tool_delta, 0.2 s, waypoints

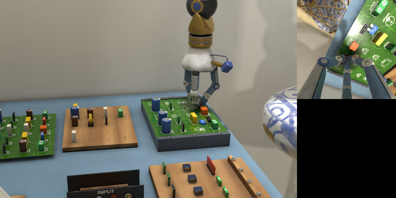R 133 405 981, 2 100 0, -99 2 -17, 1, tips 0 -11 146, 6 5 144, -5 5 145. Base. Camera 455, 0 38 93, 100 -1 0

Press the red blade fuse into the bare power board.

R500500502500500500499i500500500m500500500 B500500500
